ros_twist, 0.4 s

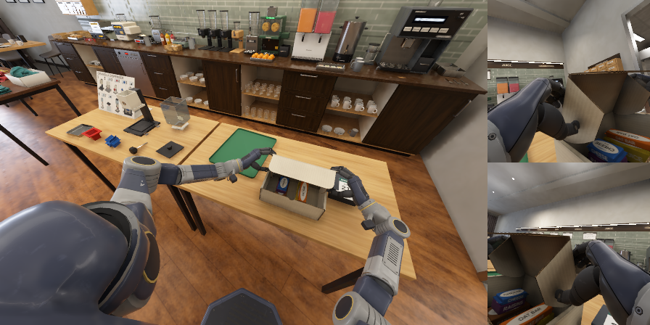R 622 -127 162, 38 82 -44, 57 16 80, 60, tips 15 9 124, 21 84 125, 4 84 125, -12 85 122, -27 86 109. L 624 113 162, 37 -82 -43, -57 17 -80, 44, tips 15 -21 124, 21 -82 125, 4 -78 124, -12 -78 122, -28 -79 109. Base. Camera 109 32 680, 65 27 -71, 39 -92 0

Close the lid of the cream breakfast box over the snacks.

right_twist: {linear: {x: -0.018, y: -0.018, z: -0.027}, angular: {x: -0.47, y: -0.33, z: 0.21}}
right_gripper: {position: 0.059}
right_thumb: {thumb_x: 0.000, thumb_y: 0.000, thumb_z: 0.000}
right_index: {index_x: 0.000, index_y: 0.000, index_z: 0.000}
right_middle: {middle_x: 0.000, middle_y: 0.000, middle_z: 0.000}
right_ring: {ring_x: 0.000, ring_y: 0.000, ring_z: 0.000}
right_little: {little_x: 0.000, little_y: 0.000, little_z: 0.000}
left_twist: {linear: {x: -0.020, y: 0.019, z: -0.026}, angular: {x: 0.46, y: -0.36, z: -0.23}}
left_gripper: {position: 0.043}
left_thumb: {thumb_x: 0.001, thumb_y: 0.018, thumb_z: 0.001}
left_index: {index_x: 0.001, index_y: -0.003, index_z: 0.002}
left_middle: {middle_x: 0.000, middle_y: 0.001, middle_z: 0.001}
left_ring: {ring_x: 0.000, ring_y: 0.005, ring_z: 0.000}
left_little: {little_x: 0.000, little_y: 0.005, little_z: 0.000}
cmd_vel: {linear: {x: 0.000, y: 0.000}, angular: {z: 0.000}}
